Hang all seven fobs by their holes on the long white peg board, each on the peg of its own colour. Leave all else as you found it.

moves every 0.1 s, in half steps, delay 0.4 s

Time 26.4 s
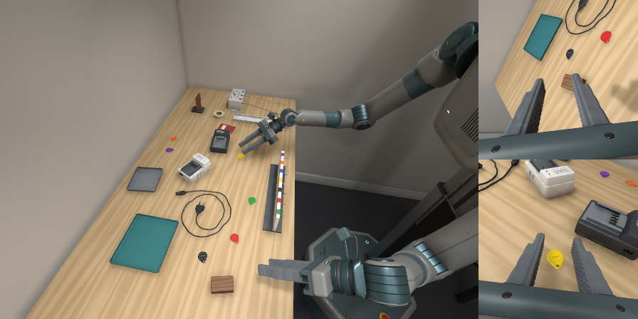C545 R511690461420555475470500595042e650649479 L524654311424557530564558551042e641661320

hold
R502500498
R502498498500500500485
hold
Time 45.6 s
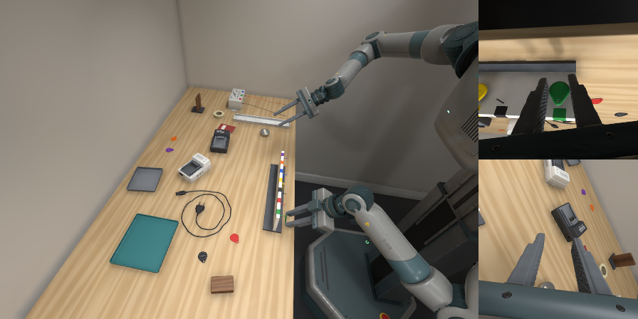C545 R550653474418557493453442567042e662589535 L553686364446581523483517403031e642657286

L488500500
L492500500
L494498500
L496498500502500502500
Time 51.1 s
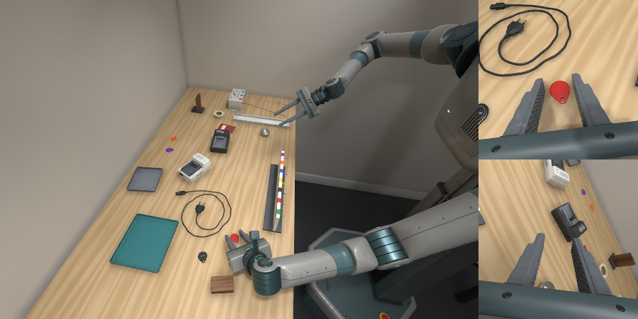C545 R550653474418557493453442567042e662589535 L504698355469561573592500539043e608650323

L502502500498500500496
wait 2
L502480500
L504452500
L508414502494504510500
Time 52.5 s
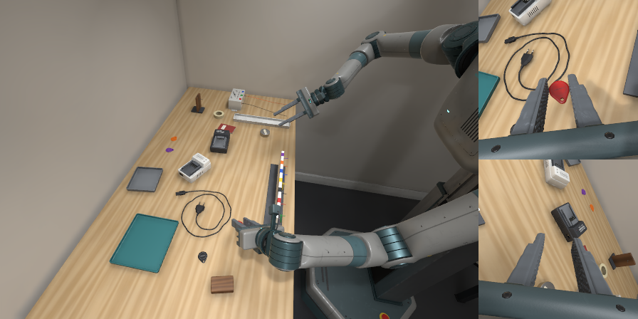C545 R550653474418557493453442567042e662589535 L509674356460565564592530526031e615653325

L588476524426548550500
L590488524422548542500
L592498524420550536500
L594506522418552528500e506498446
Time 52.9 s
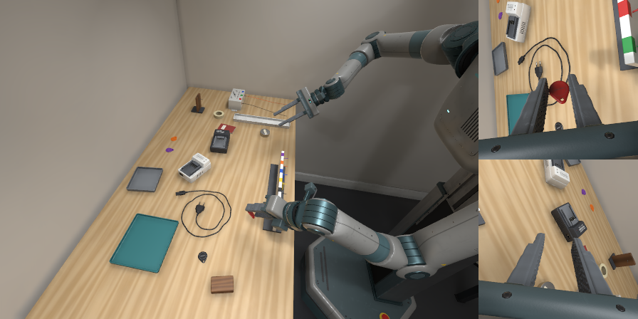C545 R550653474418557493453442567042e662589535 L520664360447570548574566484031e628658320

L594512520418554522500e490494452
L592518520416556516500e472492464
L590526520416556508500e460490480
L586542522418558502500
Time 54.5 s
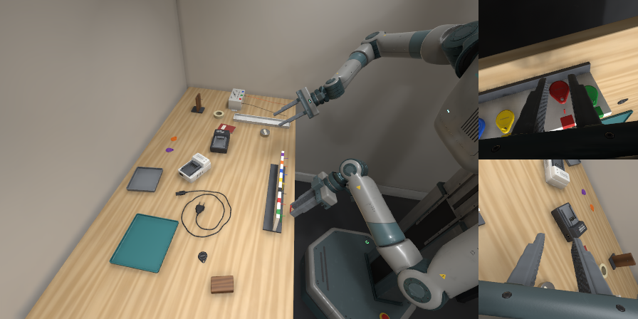C545 R550653473418557493453442567042e662589535 L559687375443582495483482403031e629658303

L484490502
L488496500
L490498500
L494498500
L494498500
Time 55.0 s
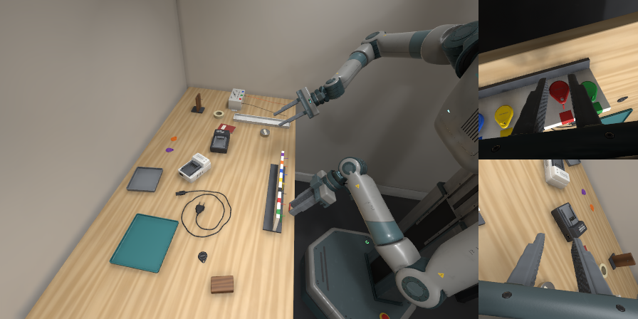C545 R550653474418557493453442567042e662589535 L558686375443582495483483403031e627657304

L492500500
L490500500
L490502500
L488502500
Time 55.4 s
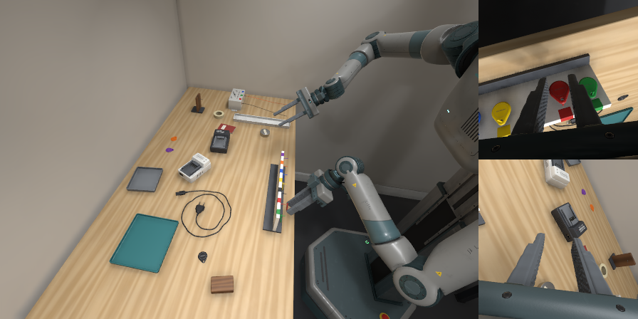C545 R550653474418557493453442567042e662589535 L555685376443582495483482403031e626657305

L488500500
L488500500
L492500500
L494500500
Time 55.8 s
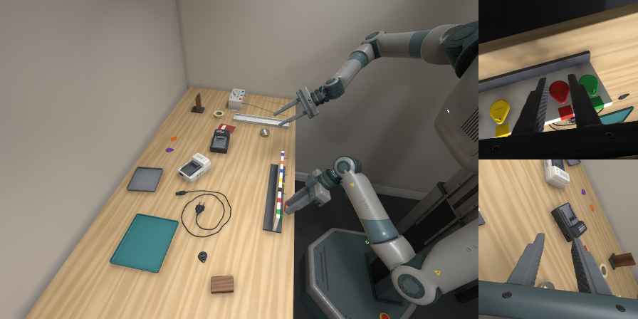C545 R550653474418557493453442567042e662589535 L553685376443582495483482403031e625657306

hold
hold
hold
L500498498500500500511
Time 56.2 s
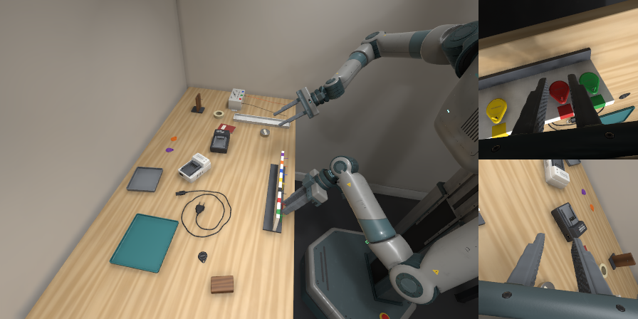C545 R550653474418557493453442567042e662589535 L551686377443582495483482403031e624657306

hold
hold
L502498498
hold
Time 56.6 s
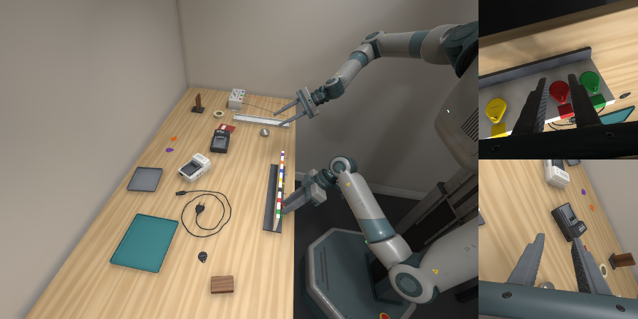C545 R550653474418557493453442567042e662589535 L551686377443582495483483403031e624656306

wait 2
R482506502498502500528 L522486494
R458514508494506500500 L544470490502498502500
R428524516482522502500 L566444476510490504500e534510486
R406532522470538502500 L568426462522476506500e550512480
R390538528456552504500 L534426444542456510500e562512474
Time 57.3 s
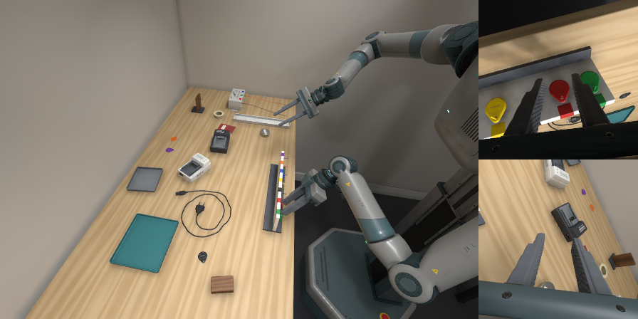C545 R550653474418557493453442567042e662589535 L551686377443582495483482403042e623656306

R382540532448562506500 L494438432560440512500e574512472
R378542534444566510500 L462454428572430512500e578510472
R378544534444568512500 L450462428576428512500e580508480
R384544534448562514500 L444468428578430510500e576506488
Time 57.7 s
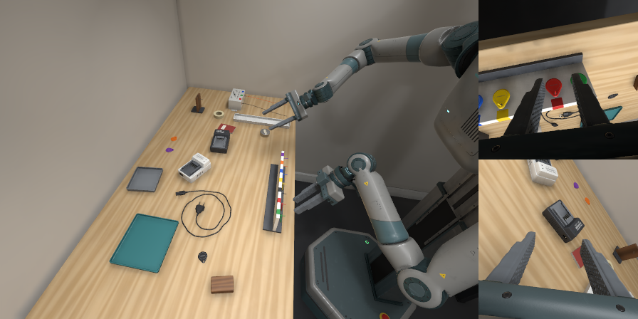C545 R536658477417556498464451580070e656595532 L561676373441581498491491401042e629658304

R394540530456554514500 L444470428580432508500e572506498
R416534524470536510500 L442470428584434504500e562506506
R436522516484520506500 L442468428586438500500
R464510510 L442468426586440498500
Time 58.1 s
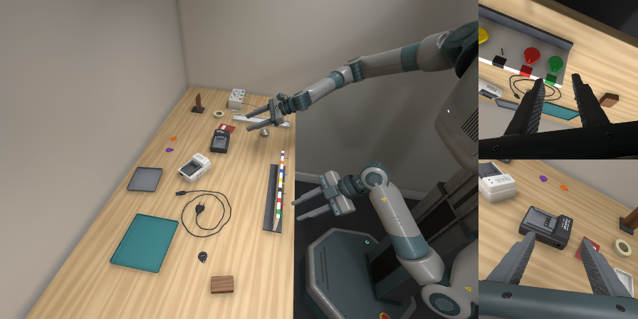C545 R517665482416554510497477597070e644611520 L556668362436577505526528408042e642660299

R484502502498504502500 L442468424588442494500
R498498500 L442470424588444490500e504504532
L440470420588446486500e484504530
R502498500 L436470416580454486500
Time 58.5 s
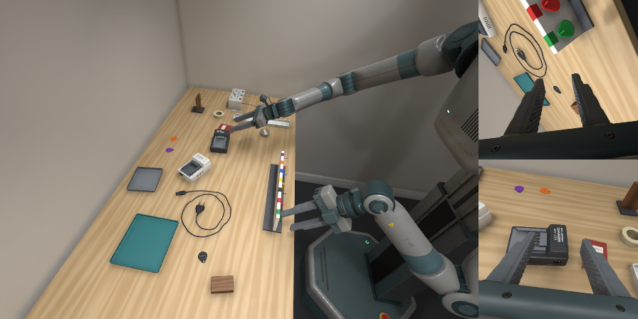C545 R500672487417552519522499598070e633621507 L546664350431570515556566450042e654661300

L436472412570462486500
L444476424548474490500
L458482440526486494500
L476488464510494498500
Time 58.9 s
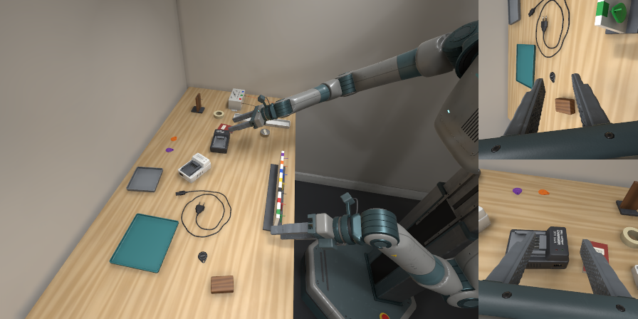C545 R498673487417552520524500597070e632622505 L534658335427562528567571519042e655661305

hold
hold
hold
hold
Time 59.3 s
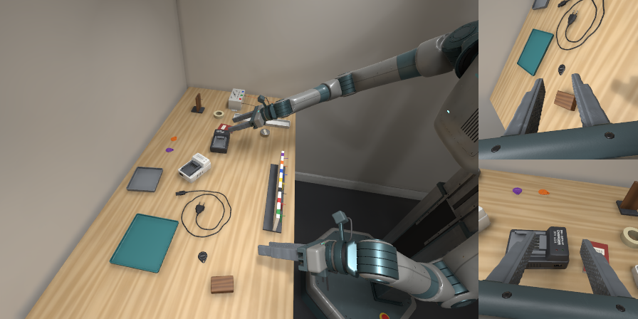C545 R498673487417552520524500597070e632622505 L524654322426557534567558547042e647661305

hold
hold
L504500500
hold
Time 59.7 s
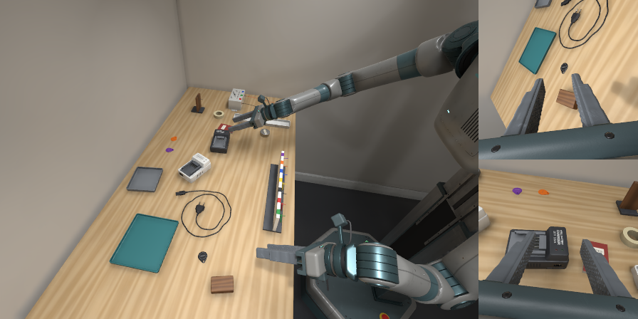C545 R498673488417552520524500597070e632622505 L524654321426557534566558547042e645661304

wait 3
B505501500
B514502500
B524504500
B533505500
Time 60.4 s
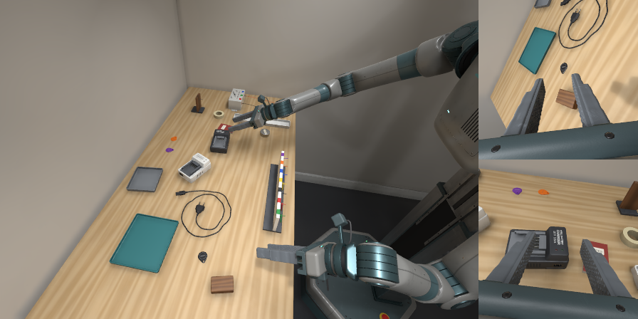C545 R498673488417552520524500597070e632622505 L524654321426557534566558547042e646661304

B542507500
B548508500
B553508500
B555508501
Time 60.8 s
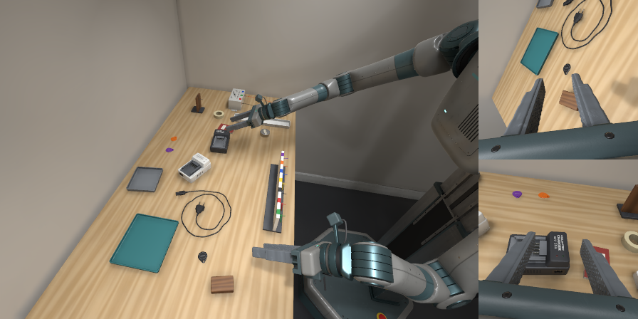C545 R495672488416551520523500597070e626622505 L521653321425557534566558547042e640661304

B556509501
B555509500
B553508500
B549508500
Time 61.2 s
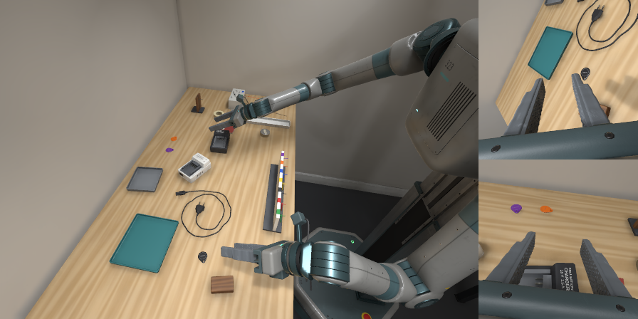C545 R472673488417552520523500597070e606622506 L498654322426557534566558547042e620661304

B543507500
B535505500
B526504501
B516503501
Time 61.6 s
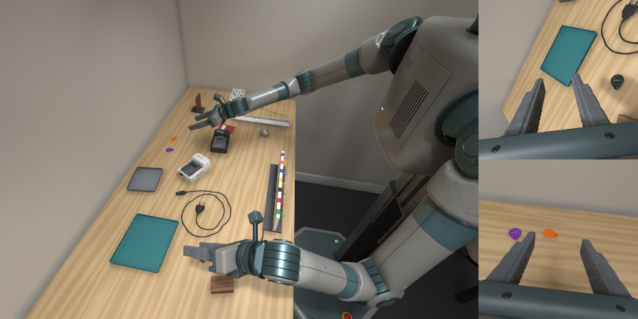C545 R448673488417552520523500597070e582622506 L474654322426557534566558547042e596661305

B507501500
hold
hold
hold
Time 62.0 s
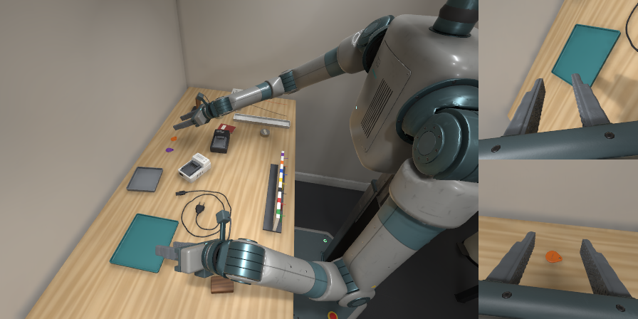C545 R431673488417552520523500597070e566622506 L457654322426557534566558547042e580661305

hold
hold
hold
hold
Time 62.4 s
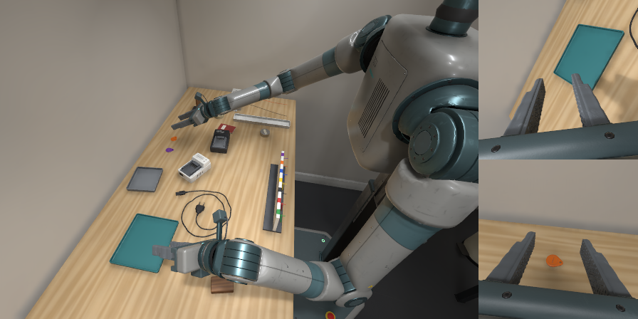C545 R430672488417551520523500597070e564622506 L457654322425557534566558547042e578661305

hold
hold
hold
R490516502500500500481
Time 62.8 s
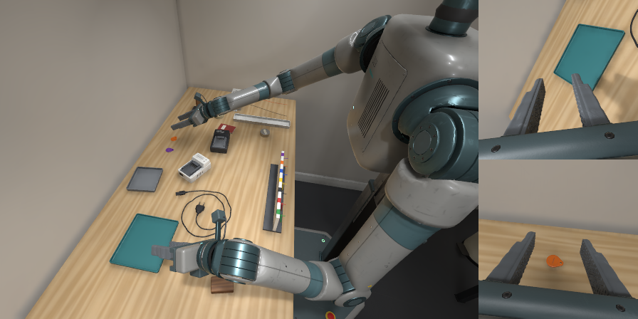C545 R430673488417552520523500597070e564622506 L456654322426557534566558547042e578661305

R480536506
R470558510500502500500
R468568512
R472574508500502500500
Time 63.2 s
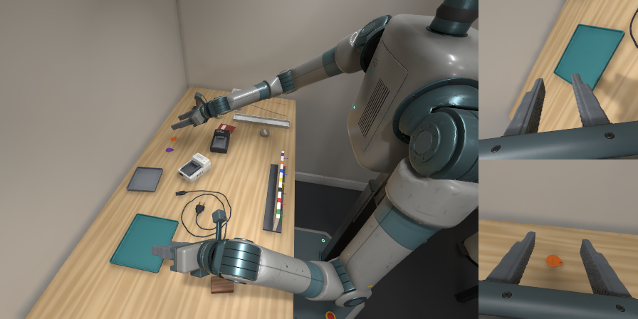C545 R430673488417552520523500597070e564622506 L456654322425557534566558547042e578661305

R478572506
R486564504502502500500
R494554502
R498540500500502500500
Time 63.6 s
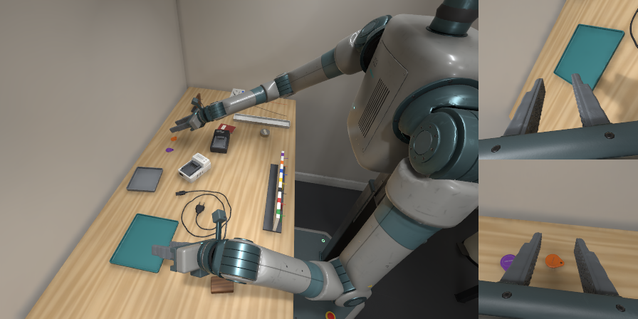C545 R426680489417552520524500597051e560625501 L456654322425557534566558547042e578661305

R502528500
R502514500
hold
hold
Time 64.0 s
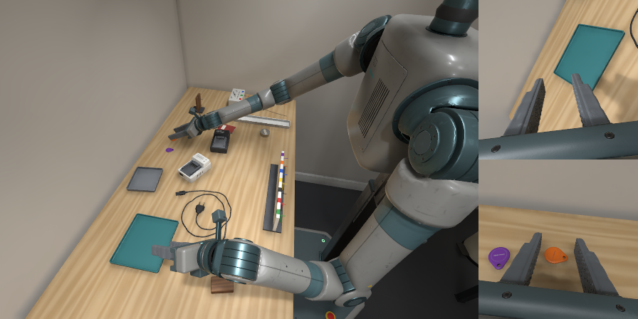C545 R422694491417552521525500597051e556629492 L456654322425557534566558547042e578661305

R502498500500500500485
hold
hold
hold
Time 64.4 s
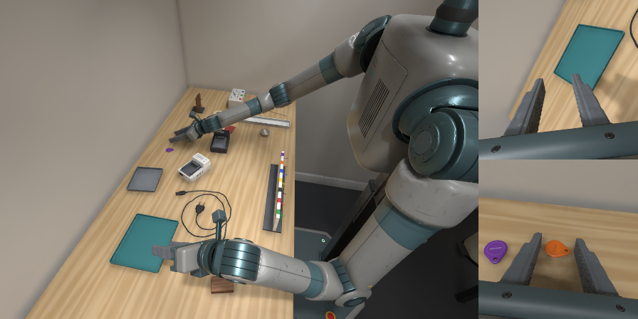C545 R422698491417552522525500597051e555630490 L456654322425557534566558547042e578661305

R502498500500500500496
hold
hold
hold
hold
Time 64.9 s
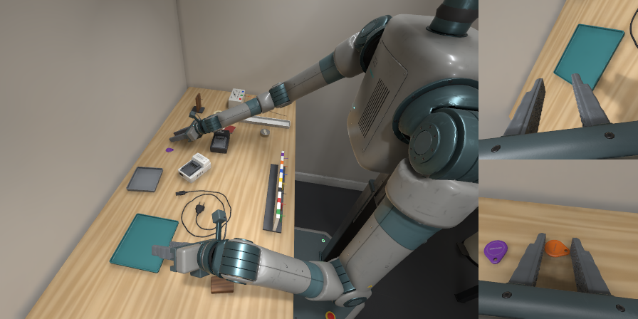C545 R422698491417552521525500597039e555630490 L456654322425557534566558547042e578661305

hold
R500498502
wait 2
R502498498
hold
R502494498
R506472498
R510444496
R524410488502498502500
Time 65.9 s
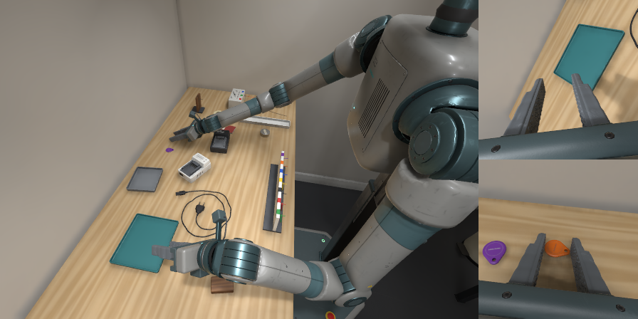C545 R421698491417552522525500597039e555630490 L456654322425557534566558547042e578661305

R542390480506494500500
R566384468510486500500
R588392458516478500500e566458584
R606408448522468500500e578458582
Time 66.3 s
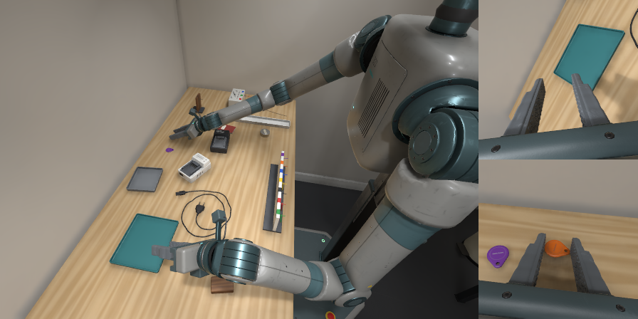C545 R422692491417552522525500597039e556629493 L456654322426557534566558547042e578661305

R618422442530460500500
R626436436536452500500
R632448432542446502500
R636458432544444504500
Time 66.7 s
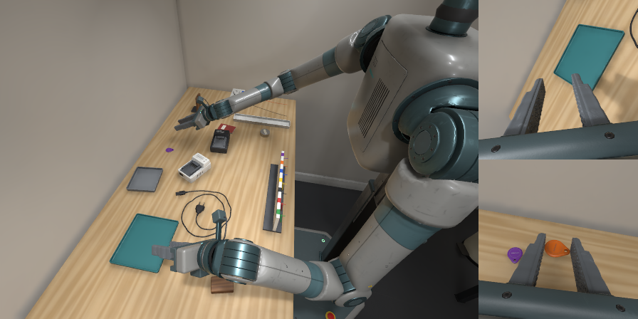C545 R432675486416551519519495598039e565622507 L456654322425557534566558547042e578661305

R640466430544442506500
R640474430544442510500
R642478430544442512500
R642484430542444514500
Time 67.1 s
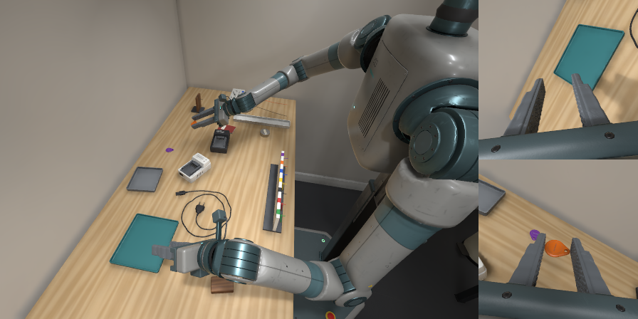C545 R457662474412547504489471595039e580613521 L456654322425557534566558547042e578661305

R644486430542444516500
R646492430542444518500
R646494430542444520500
R646496430542444522500
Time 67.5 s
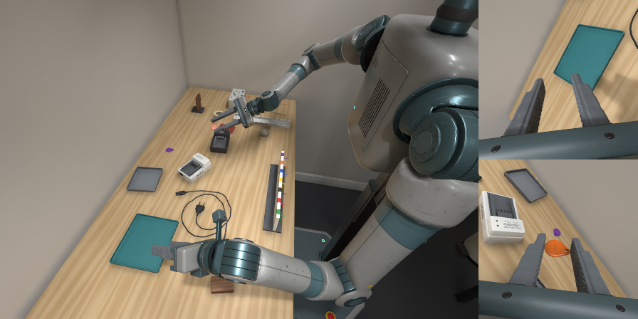C545 R481658463411543486462446575039e594603530 L456654322425557534566558547042e578661305

R648498430540444526500
R646502432540446528500
R646504432538446528500
R646508432536448530500
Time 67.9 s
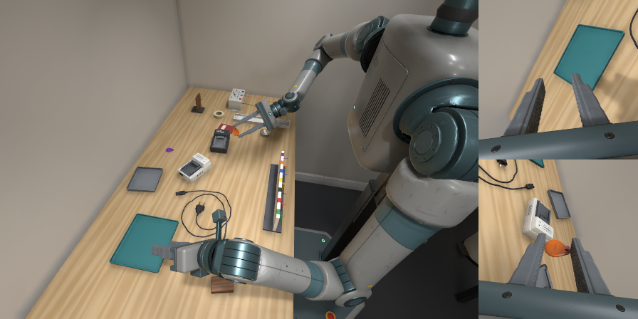C545 R507656451414540468449425543039e608594535 L456654322425557534566558547042e578661305

R644510434534448532500
R644518434530450532500
R642526434528454530500
R636544434522462526500
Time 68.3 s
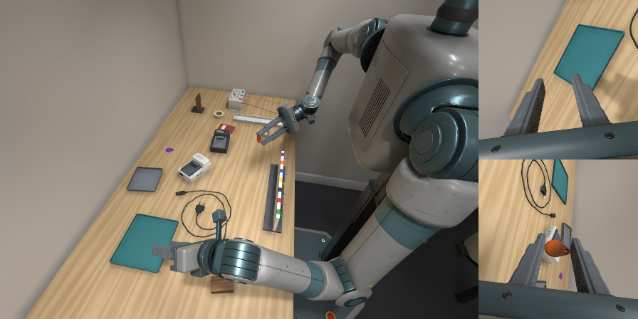C545 R532656440421536450455411507039e618588537 L456654322425557534566558547042e578661305

R620564438518470522500
R580592452512480516500e508576470
R536610468508486510500e492584466
R502602482e482574470
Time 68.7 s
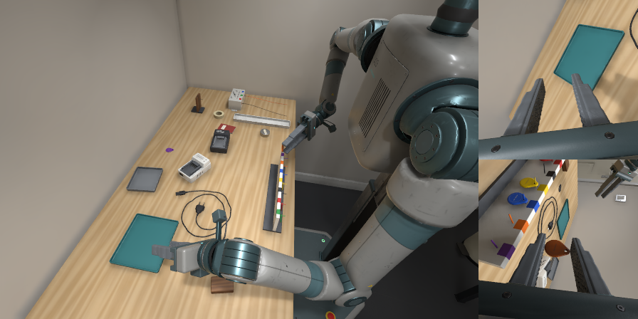C545 R557660430431532435475405480039e624586537 L456654322425557534566558547042e578661305

R486578492
R488544498
hold
hold
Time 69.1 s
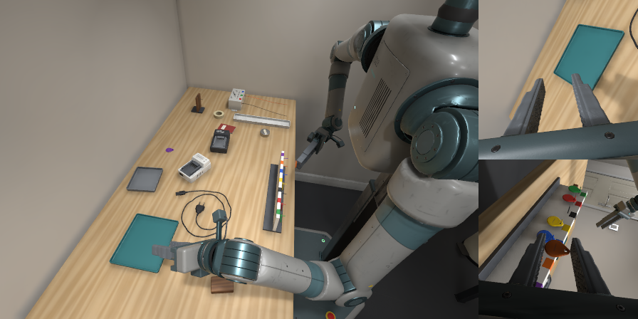C545 R570673422435530430487405472039e626598532 L456654322425557534566558547042e578661305

hold
hold
R492496506
R486492514
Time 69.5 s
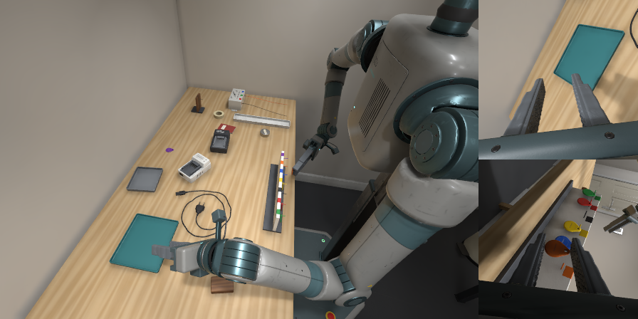C545 R568684422437530429487405471039e624605529 L456654322426557534566558547042e578661305

R482492514500498500500
R484496510
R488498506
R490500504
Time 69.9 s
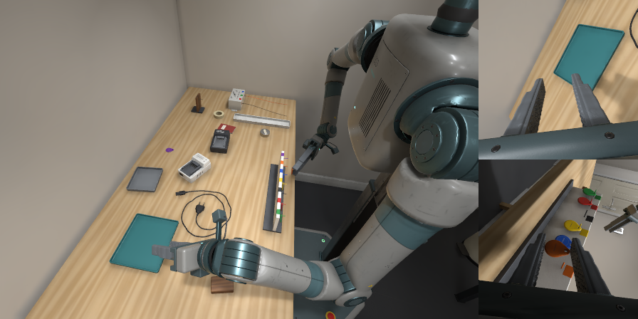C545 R568684422436530429487405471039e624604529 L456654322425557534566558547042e578661305

R494500500
R494500500
R492500500
R490500500
